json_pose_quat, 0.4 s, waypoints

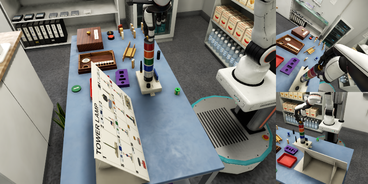R 631 -99 298, -1 -6 -100, -14 -99 6, 29, tips 21 42 177, 34 92 178, 9 92 178, -14 57 94, -30 56 85. Base. Camera 862 633 710, -16 -68 -71, -97 24 -2
{"arm": {"position": [0.631, -0.099, 0.298], "rotation": [0.032, 0.997, -0.072, -0.002], "gripper": 0.029, "thumb": [0.021, 0.042, 0.177], "index": [0.034, 0.092, 0.178], "middle": [0.009, 0.092, 0.178], "ring": [-0.014, 0.057, 0.094], "little": [-0.030, 0.056, 0.085]}, "base": [0.000, 0.000, 0.000]}

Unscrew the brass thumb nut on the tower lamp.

{"arm": {"position": [0.631, -0.098, 0.296], "rotation": [0.032, 0.997, -0.073, 0.000], "gripper": 0.021, "thumb": [0.021, 0.048, 0.177], "index": [0.034, 0.088, 0.178], "middle": [0.009, 0.087, 0.178], "little": [-0.030, 0.056, 0.084]}}
